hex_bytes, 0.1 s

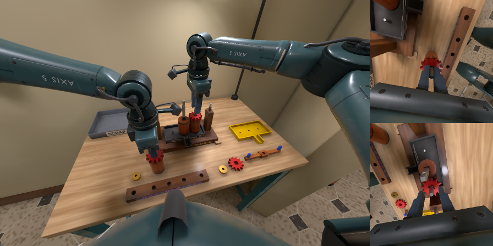R 44 279 405, 0 100 -1, -25 1 97, 34. L -98 323 228, 0 100 0, 25 0 -97, 11. Base. Head -4 42. Camera 439, 0 67 75, 100 0 0

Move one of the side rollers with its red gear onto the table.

80680284A800800800B038027FD820800800800F08800800800800800
